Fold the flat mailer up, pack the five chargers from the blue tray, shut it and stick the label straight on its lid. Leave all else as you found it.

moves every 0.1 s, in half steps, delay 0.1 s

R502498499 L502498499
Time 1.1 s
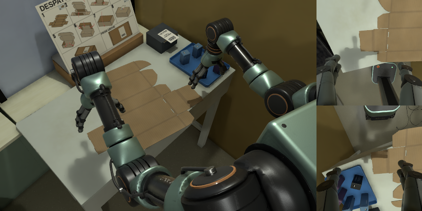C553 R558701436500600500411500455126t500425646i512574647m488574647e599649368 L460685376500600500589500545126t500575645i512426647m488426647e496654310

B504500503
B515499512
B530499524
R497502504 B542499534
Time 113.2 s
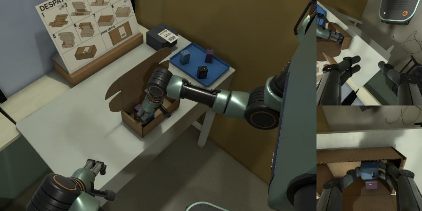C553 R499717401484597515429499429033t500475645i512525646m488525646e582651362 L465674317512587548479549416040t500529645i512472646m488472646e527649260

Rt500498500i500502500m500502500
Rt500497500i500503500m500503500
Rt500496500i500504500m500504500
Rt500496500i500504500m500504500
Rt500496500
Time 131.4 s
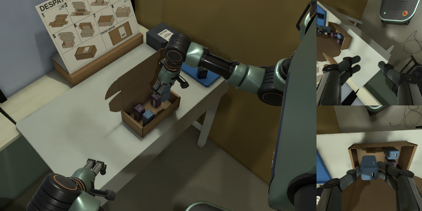C553 R514698416488598512430500429033t500475645i512525646m488524646e595650381 L465674317512587548479549416040t500529645i512472646m488472646e527649260

R504586500
R502580499
R501556497
R502532499t500512496i500490497m500491497
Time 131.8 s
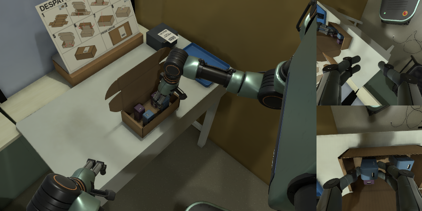C553 R514714416488599512430500429033t500475645i512525647m488524646e594650378 L465674317512587548479549415040t500529645i512472646m488472646e527649260

R502512499t500504499i500497499m500497499
Rt500499500i500501500m500501500
Rt500498500i500502500m500502500
Rt500497500i500503500m500503500
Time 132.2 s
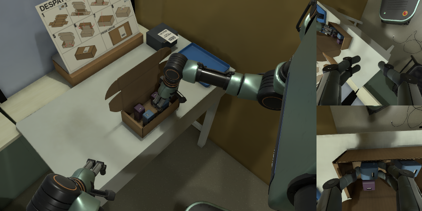C553 R514717416487598512430500429036t500473645i512527647m488526646e594651378 L465674317512587548479549416040t500529645i512472646m488472646e527649260

Rt500496500i500504500m500504500
Rt500496500m500504500
hold
hold
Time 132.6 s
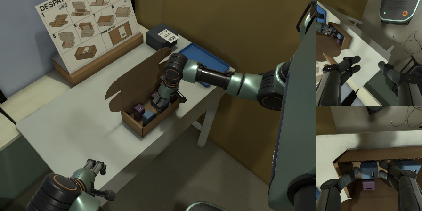C553 R514717416487598512430500429045t500468645i512531647m488530646e594651378 L465674317512587548479549416040t500529645i512472646m488472646e527649260

Ri500501500
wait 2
R502470499
R502442499500502500500
R507434505498512501500
R514446513496524502500
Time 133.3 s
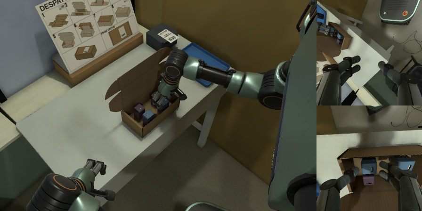C553 R514709416487598512429499430045t500468645i512531647m488530646e596650379 L465674317512587548479549416040t500529645i512472646m488472646e527649260

R520468521494534501500
R527484529494538501500
R530494532494538501500
R532496531495540503500
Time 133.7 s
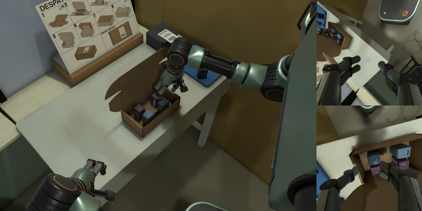C553 R518703421489599511414496449045t500468645i512531647m488530646e600648387 L465674317512587548479549416040t500529645i512472646m488472646e527649260

R531498529495540503500
R529498530495540503500
R529498530494540501500
R530498532494540501500
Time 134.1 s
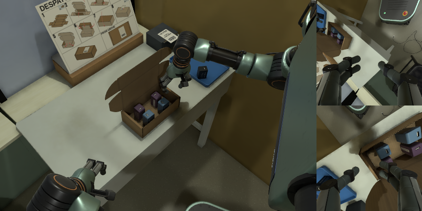C553 R524703428491599510403493476045t500468645i512531647m488530646e605644395 L465674317512587548479549416040t500529645i512472646m488472646e527649260

R529498530494538501500
R532498531495540503500
R531498529495540503500
R531498529495540503500
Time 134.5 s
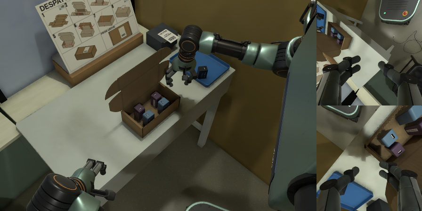C553 R531703434492599508400492505045t500468645i512531647m488530646e610639402 L465674317512587548479549416040t500529645i512472646m488472646e527649260

R530498532495540503500
R529498530494538501500
R529496530494538501500
R531498529495540503500
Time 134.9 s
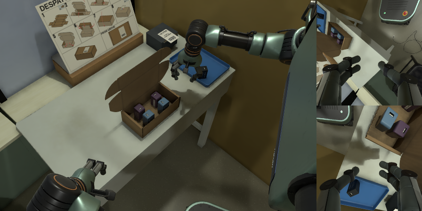C553 R536703440493600506405491530045t500468645i512531647m488530646e613635407 L465674317512587548479549416040t500529645i512472646m488472646e527649260

R532498531495540503500
R529498530495540503500
R530496532494540501500
R531498529494540501500
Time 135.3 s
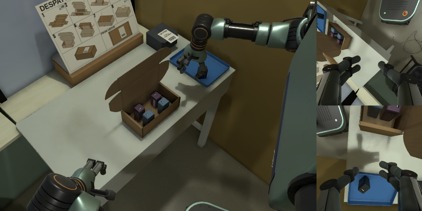C553 R542703447493600504418492556045t500468645i512531647m488530646e617629413 L465674317512587548479549416040t500529645i512472646m488472646e527649260

R528496528495538503500
R531498529495540503500
R531498529495540503500
R532498531495540503500
